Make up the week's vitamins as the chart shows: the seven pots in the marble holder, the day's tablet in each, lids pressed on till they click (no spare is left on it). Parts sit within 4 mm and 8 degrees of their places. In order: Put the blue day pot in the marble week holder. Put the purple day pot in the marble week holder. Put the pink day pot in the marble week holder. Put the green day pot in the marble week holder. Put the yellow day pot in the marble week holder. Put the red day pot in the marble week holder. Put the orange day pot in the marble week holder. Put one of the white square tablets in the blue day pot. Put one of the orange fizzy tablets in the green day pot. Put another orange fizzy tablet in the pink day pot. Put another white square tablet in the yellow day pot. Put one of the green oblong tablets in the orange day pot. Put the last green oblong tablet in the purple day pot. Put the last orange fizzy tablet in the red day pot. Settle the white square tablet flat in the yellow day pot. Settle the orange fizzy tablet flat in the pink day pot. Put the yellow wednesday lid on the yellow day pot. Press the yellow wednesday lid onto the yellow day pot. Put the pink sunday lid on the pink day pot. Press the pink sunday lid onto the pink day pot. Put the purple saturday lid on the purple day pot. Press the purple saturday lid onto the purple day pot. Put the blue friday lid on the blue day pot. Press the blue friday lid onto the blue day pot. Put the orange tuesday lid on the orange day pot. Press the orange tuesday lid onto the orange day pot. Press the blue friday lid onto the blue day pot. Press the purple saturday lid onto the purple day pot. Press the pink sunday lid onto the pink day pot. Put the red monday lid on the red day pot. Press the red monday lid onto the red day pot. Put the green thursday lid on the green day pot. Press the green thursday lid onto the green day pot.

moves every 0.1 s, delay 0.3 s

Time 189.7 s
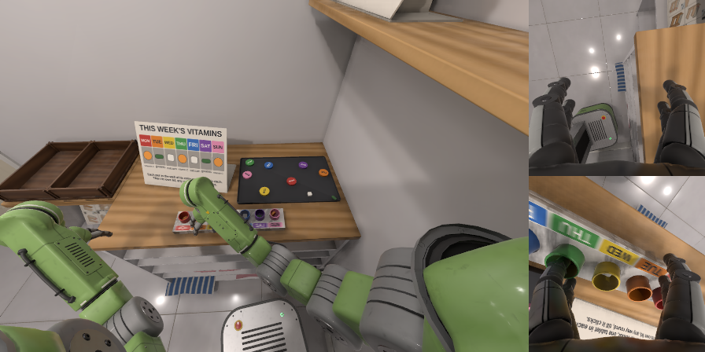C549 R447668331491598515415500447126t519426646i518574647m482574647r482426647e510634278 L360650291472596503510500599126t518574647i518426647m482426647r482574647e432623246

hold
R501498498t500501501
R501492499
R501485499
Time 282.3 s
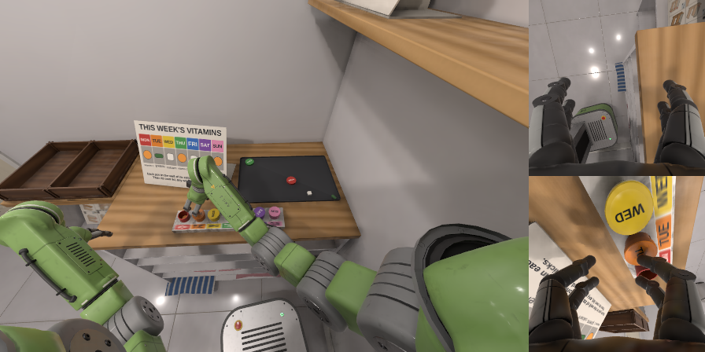C549 R433659346465593512465500406057t518463647i518536644m482537646r482463646e506628289 L360650292472596503510500599126t518574647i518426647m482426647r482574647e431624247

Ri500503506
Ri500503507
R503520501i500504507
R503510501i500504507
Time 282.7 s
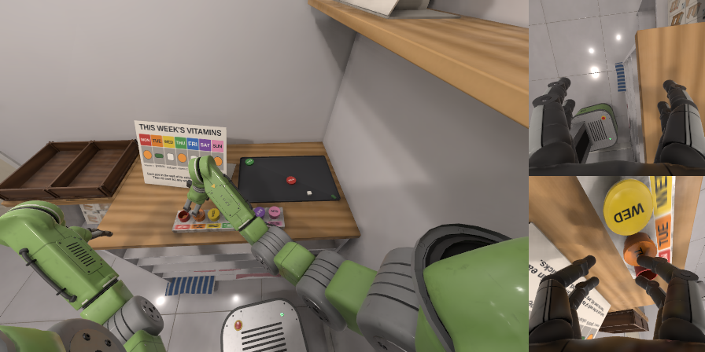C549 R432659346465593511465498406057t518463647i518536643m482537646r482463646e506628290 L360650292472596503510500599126t518574647i518426647m482426647r482574647e430624248

R502500498
R497494486i500505505
R492492475
R493501475i500506501
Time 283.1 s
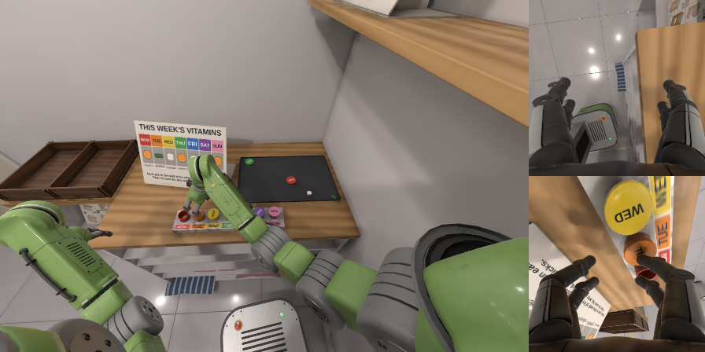C549 R433658346465593511465498406057t518463647i518536646m482537646r482463646e506627290 L360649292472596503510500599126t518574647i518426647m482426647r482574647e430624247

R496511482i500499497
R500513492i500497496
R501507498
hold
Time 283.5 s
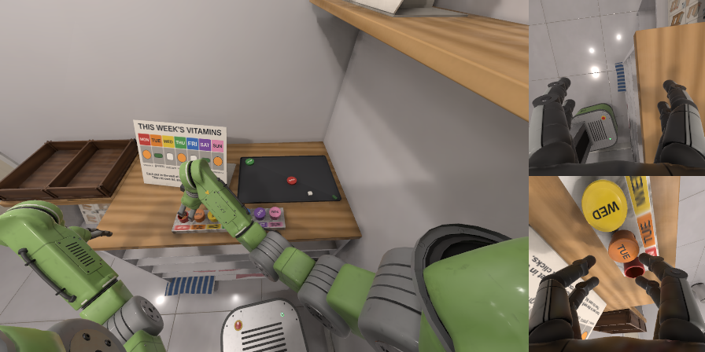C549 R431657338467593513465501406062t518463647i518540651m482537646r482463646e506629284 L360650291472596503510500599126t518574647i518426647m482426647r482574647e432623246

R501501500i500500499
hold
hold
hold
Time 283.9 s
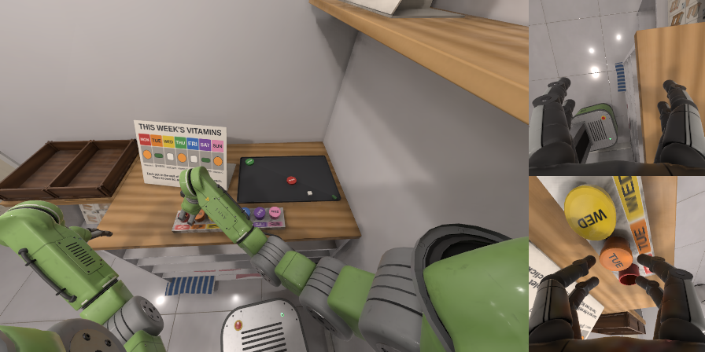C549 R430660336467593513465501406058t518463647i518537647m482537646r482463646e507631282 L360650291472596503510500599126t518574647i518426647m482426647r482574647e431623246

hold
Rt500503500i500497500m500497500r500503500
Rt500509500i500492500m500492500r500508500
Rt500502500i500498500m500498500r500502500
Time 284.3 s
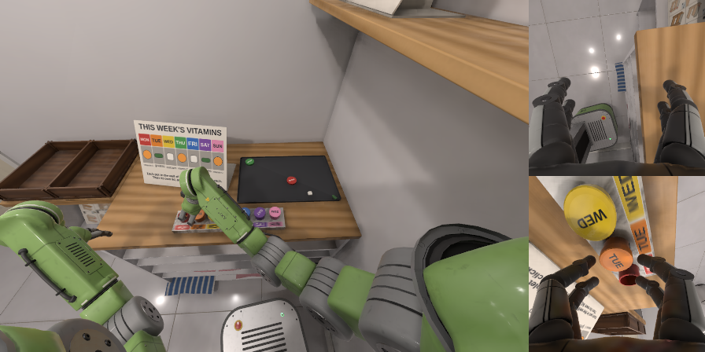C549 R430661336467593514465501406058t518463647i518537647m482537646r482463646e507631282 L360650291472596503510500599126t518574647i518426647m482426647r482574647e431623246

Rt500505499i500492499m500492499r500508499
Ri500498500m500498500r500502500
Rt500506500i500495500m500495500r500505500
Rt500501500i500499500m500500501r500501500
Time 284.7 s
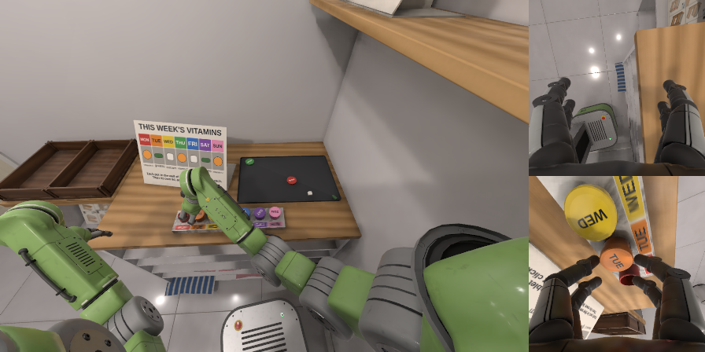C549 R430661336467593513465501406049t518468647i518533647m482532646r482468647e507631282 L360650291472596503510500599126t518574647i518426647m482426647r482574647e431623246

Rt500504499i500492498m500493499r500507499
Rt500509498i500485497m500488497r500512497
Rt500512497i500482496m500484496r500515496
R501499499m500489497
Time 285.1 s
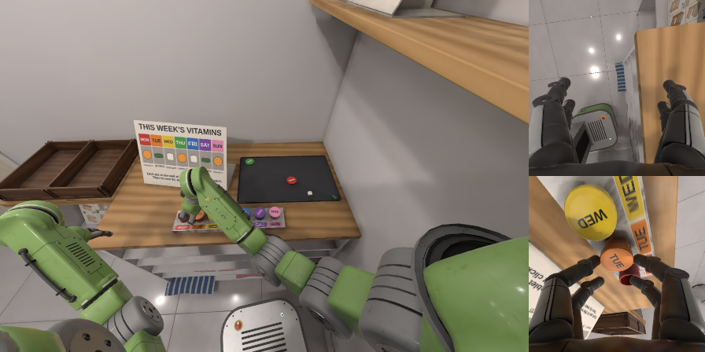C549 R430661336467593514465501406045t518470647i518531647m482528647r482472646e507631282 L360650291472596503510500599126t518574647i518426647m482426647r482574647e431623246

R501497499t500514497i500481495m500492498r500508498
R501495499
R501493499t500513497i500483496m500499500r500501500
R501493499t500511497i500485496m500503501r500497501
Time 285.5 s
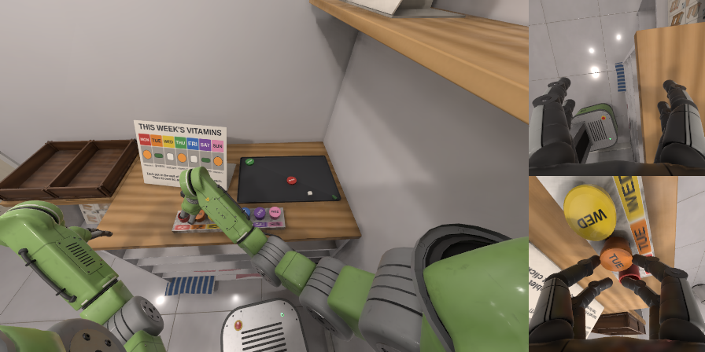C549 R430661336467593513465501406042t518470647i518529646m482514643r482486643e507631282 L360650291472596503510500599126t518574647i518426647m482426647r482574647e431623246

R501494500t500509498i500488497m500506502r500494502
R501496500t500507498i500490498m500507502r500493502
Ri500491498m500506502r500494502
Ri500489498m500503501r500497501
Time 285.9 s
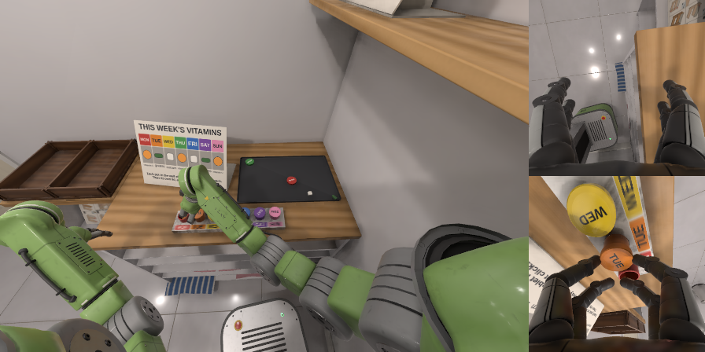C549 R430658336467593513465501406042t518471647i518529646m482513643r482487643e506630283 L360650291472596503510500599126t518574647i518426647m482426647r482574647e431623246

Rt500510498i500486497m500498499r500502499
Rt500512497i500483496m500494498r500506498
Ri500482495m500493498r500506498
Ri500483496m500496499
Rt500510497i500485496m500501500r500500501
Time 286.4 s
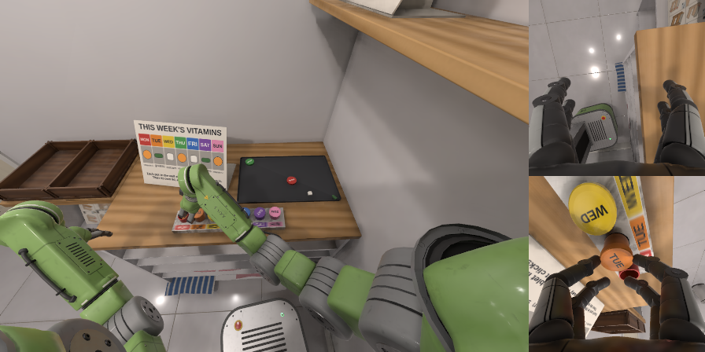C549 R430658336467593513465501406043t518471647i518530647m482518645r482482644e506630283 L360650291472596503510500599126t518574647i518426647m482426647r482574647e431624246

R501501499t500509498i500486497m500503501r500497501
R501504499t500508498i500488497m500504501r500496501
R502507499t500507499m500504501r500496501
R502506499i500489498
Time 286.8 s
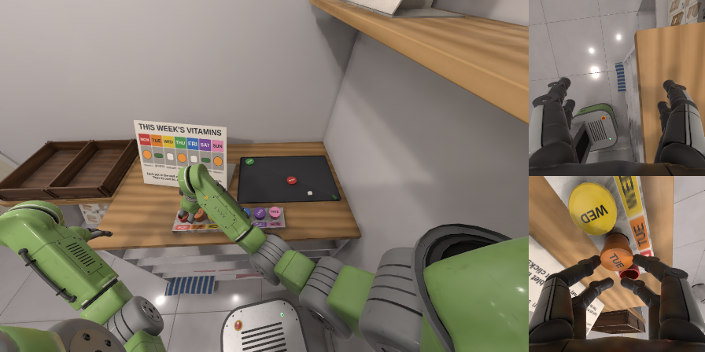C549 R430658336467593514465501406042t518471646i518529647m482513643r482487643e506630283 L360650291472596503510500599126t518574647i518426647m482426647r482574647e431624246

R501504499t500509498i500486497m500499500r500501500
Rt500510498
R501500499
Ri500487497
